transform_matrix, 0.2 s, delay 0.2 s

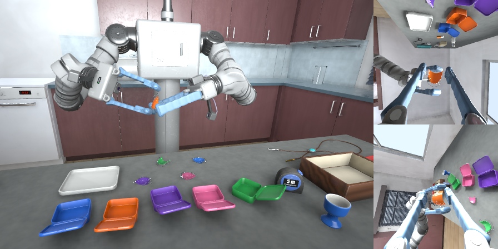R 605 -150 259, 51 83 -23, 22 -39 -90, 50. L 603 -127 231, 20 -93 -30, 97 16 17, 54. Camera 1125 -194 366, -91 26 -33, 26 96 3
right matrix: 0.834 0.220 0.506 0.605 -0.402 -0.387 0.830 -0.150 0.378 -0.896 -0.234 0.259; gripper: 0.050
left matrix: 0.114 0.973 0.202 0.603 0.323 0.156 -0.933 -0.127 -0.939 0.171 -0.297 0.231; gripper: 0.054

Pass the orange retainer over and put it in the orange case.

right matrix: 0.833 0.220 0.507 0.605 -0.403 -0.387 0.829 -0.146 0.379 -0.896 -0.234 0.257; gripper: 0.033
left matrix: 0.114 0.973 0.202 0.603 0.324 0.156 -0.933 -0.127 -0.939 0.172 -0.297 0.231; gripper: 0.049
